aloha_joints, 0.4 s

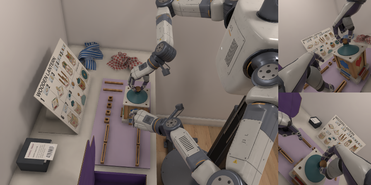R joints 69 36 -99 124 26 -77 86, 447 -53 207, 0 1 -100, 98 21 1, 19, tips 15 29 124, 24 63 125, 6 64 125, -10 43 56, -22 42 51. L joints 49 59 -98 122 159 32 -76, 429 103 160, 18 -41 -89, -88 35 -34, 56, tips 15 2 124, 15 -95 125, 7 -43 74, -10 -40 66, -22 -39 59. Torso joints 856. Base. Camera 477 733 997, -3 -69 -72, -100 -4 8
[0.859, 1.035, -1.710, 2.133, 2.777, 0.559, -1.328, 0.59, 0.015, 0.002, 0.124, 0.015, -0.095, 0.125, 0.007, -0.043, 0.074, -0.010, -0.040, 0.066, -0.022, -0.039, 0.059, 1.211, 0.624, -1.731, 2.167, 0.462, -1.348, 1.508, 0.19, 0.015, 0.029, 0.124, 0.024, 0.063, 0.125, 0.006, 0.064, 0.125, -0.010, 0.043, 0.056, -0.022, 0.042, 0.051, 0.856, 0.000, 0.000, 0.000]

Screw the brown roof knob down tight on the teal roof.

[0.859, 1.033, -1.711, 2.134, 2.779, 0.563, -1.330, 0.58, 0.015, 0.002, 0.124, 0.015, -0.096, 0.125, 0.007, -0.043, 0.074, -0.010, -0.040, 0.066, -0.021, -0.039, 0.059, 1.095, 0.425, -1.608, 2.068, 0.488, -1.860, 1.973, 0.04, 0.017, 0.044, 0.120, 0.023, 0.057, 0.123, 0.006, 0.056, 0.122, -0.011, 0.043, 0.055, -0.022, 0.042, 0.051, 0.856, 0.000, 0.000, 0.000]
